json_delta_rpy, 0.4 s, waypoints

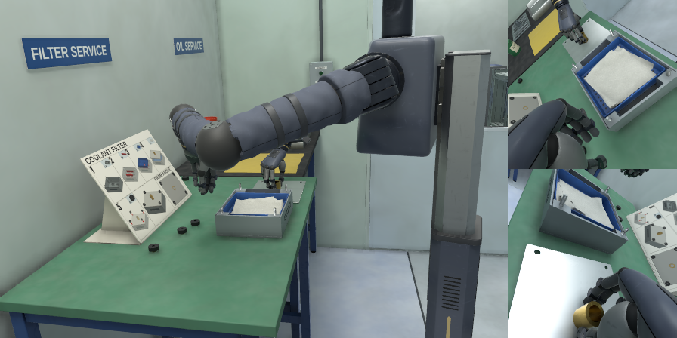R 516 -259 878, 0 0 -100, 27 96 0, 27, tips 15 23 125, 24 65 126, 6 65 126, -10 40 66, -21 39 60. L 523 189 1013, -6 22 -97, -19 95 23, 26, tips 15 -26 124, 21 -67 125, 4 -68 125, -12 -68 122, -27 -70 109. Base. Camera -134 1120 1396, 45 -84 -28, -89 -46 -6

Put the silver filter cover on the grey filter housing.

{"right": {"position": {"x": -0.2, "y": -0.7, "z": -0.3}, "grip": 0.09, "thumb": {"thumb_x": 2.7, "thumb_y": 28.6, "thumb_z": -9.2}, "index": {"index_x": -2.3, "index_y": -16.5, "index_z": -5.1}, "middle": {"middle_x": -1.0, "middle_y": -13.4, "middle_z": -6.6}, "ring": {"ring_x": 0.0, "ring_y": -0.1, "ring_z": -4.6}, "little": {"little_x": 0.8, "little_y": 0.6, "little_z": -4.1}}, "left": {"position": {"x": 0.0, "y": -0.2, "z": 0.1}, "thumb": {"thumb_x": -0.2, "thumb_y": 0.7, "thumb_z": -0.5}, "index": {"index_x": 0.0, "index_y": 0.3, "index_z": 0.0}, "ring": {"ring_x": -0.6, "ring_y": -0.4, "ring_z": 0.0}, "little": {"little_x": 0.1, "little_y": -0.1, "little_z": 0.0}}}
